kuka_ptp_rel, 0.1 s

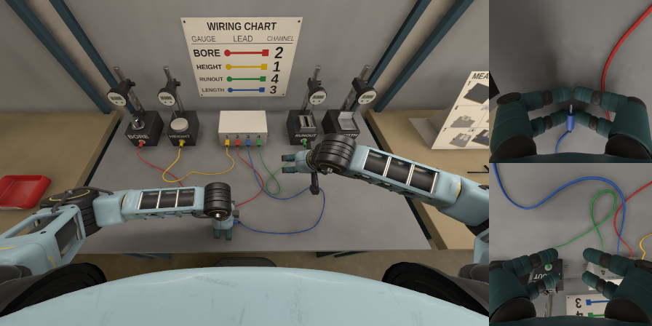R joints 45 60 -66 131 -138 79 156, 434 -183 111, 42 5 -91, -4 100 4, 29, tips 19 -22 109, 19 23 109, -19 23 109, -19 -23 109. L joints 42 34 -87 120 -137 88 83, 278 64 -10, 0 0 -100, 100 -5 0, 1, tips 19 10 106, 19 -7 104, -19 -12 107, -19 12 107. Torso joints 791. Base. Head 0 57. Camera 122 -1 617, 54 0 -84, 0 -100 0

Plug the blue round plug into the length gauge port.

R: GRIP(28.5)
L: PTP_REL {A1 0.36, A2 0.14, A3 0.44, A4 0.94, A5 0.59, A6 0.86, A7 0.28}
L: GRIP(1.2)
